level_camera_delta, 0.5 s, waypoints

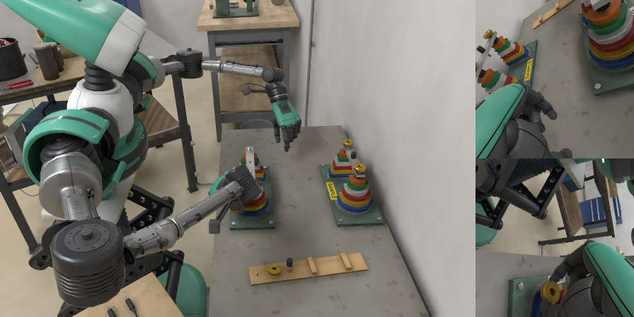R -40 645 736, 31 87 39, -77 -1 64, 13, tips 15 26 124, 16 64 125, 6 44 63, -10 41 57, -22 41 51. L 113 657 1050, -1 100 -1, -36 1 93, 28, tips 15 -17 124, 15 -77 126, 6 -43 74, -10 -40 66, -22 -39 59. Base. Camera 1531, -3 56 83, 100 5 0

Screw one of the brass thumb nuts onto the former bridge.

R510430510484451507487t501517495i501485495m500501499r499501499l500500500 L500500499499501500500t500500500i500500500m500500500r500500500l500500499 B500500500
